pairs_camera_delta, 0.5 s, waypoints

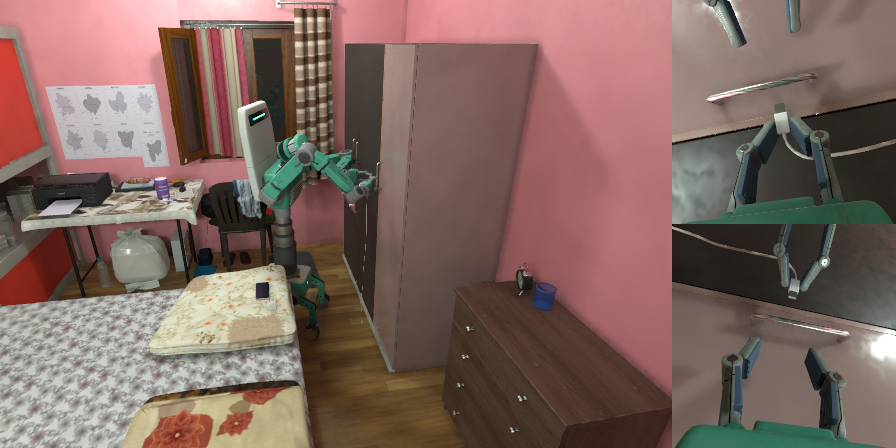R 227 -236 2376, 56 -34 75, 0 -91 -41, 56. L 212 -286 2487, 94 14 -31, 0 91 41, 16. Base. Camera 1892, 0 -91 -41

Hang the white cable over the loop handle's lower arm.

R: position x=+34 y=-18 z=+35 rotation rx=+0.1 ry=+0.6 rz=-0.2 grip=-26 | L: position x=+40 y=+12 z=-25 rotation rx=-0.4 ry=+0.3 rz=-0.2 grip=-16 | base forward=+0 left=+0 turn_left=+0.0
